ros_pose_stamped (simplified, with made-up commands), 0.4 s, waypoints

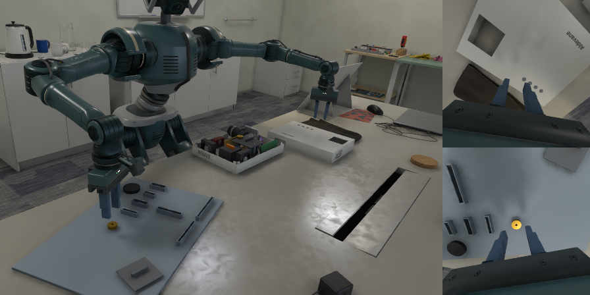R 430 -532 67, 0 1 -100, 47 -89 -1, 38. L 495 485 117, 0 0 -100, -92 -38 0, 30. Base. Camera 1099 -959 578, -57 72 -40, 76 64 7
right_pose: {position: {x: 0.4302, y: -0.5316, z: 0.0674}, orientation: {x: -0.971, y: -0.240, z: -0.002, w: 0.004}}
right_gripper: {position: 0.0381}
left_pose: {position: {x: 0.4950, y: 0.4847, z: 0.1170}, orientation: {x: -0.832, y: 0.555, z: -0.001, w: 0.000}}
left_gripper: {position: 0.0298}
base: {forward: 0.0000, left: 0.0000, turn_left: 0.000}

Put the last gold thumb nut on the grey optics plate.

right_pose: {position: {x: 0.4310, y: -0.5312, z: 0.0230}, orientation: {x: -0.971, y: -0.239, z: -0.003, w: -0.003}}
left_pose: {position: {x: 0.4950, y: 0.4846, z: 0.1170}, orientation: {x: -0.832, y: 0.555, z: -0.001, w: 0.001}}
